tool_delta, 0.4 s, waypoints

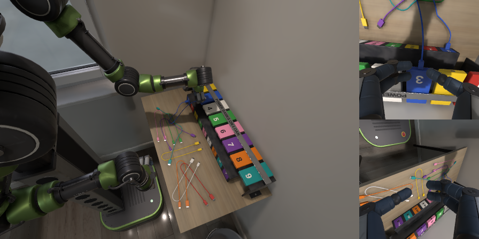R -118 734 255, 6 81 58, -27 -54 79, 25, tips 0 -22 130, 12 21 130, -12 21 130. L 109 745 679, 7 100 2, -33 0 94, 25, tips 0 21 130, 12 -20 131, -12 -21 131. Base. Camera 910, 1 82 58, 100 -1 0

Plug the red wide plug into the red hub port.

R500500500500500500501t500500500i500500500m500500500 L520488490500500501509t500509500i500492500m500492501 B500500500
